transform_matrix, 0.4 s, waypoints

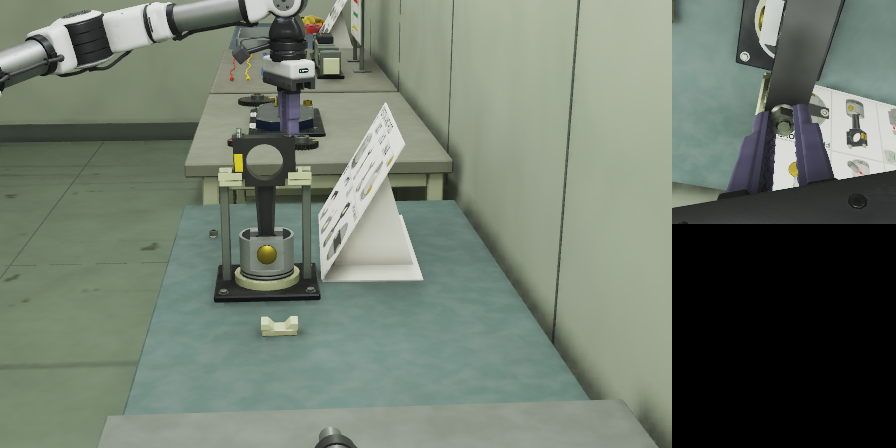R 810 251 299, 0 0 -100, -44 90 0, 15. Base. Camera 778 -1414 641, 7 95 -30, 100 -7 0
matrix: -0.896 -0.444 0.004 0.810 -0.444 0.896 0.002 0.251 -0.005 0.000 -1.000 0.299; gripper: 0.015
base: 0.000 0.000 0.000

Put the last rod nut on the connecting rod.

matrix: -0.898 -0.440 0.003 0.810 -0.440 0.898 0.002 0.251 -0.003 0.000 -1.000 0.300; gripper: 0.028
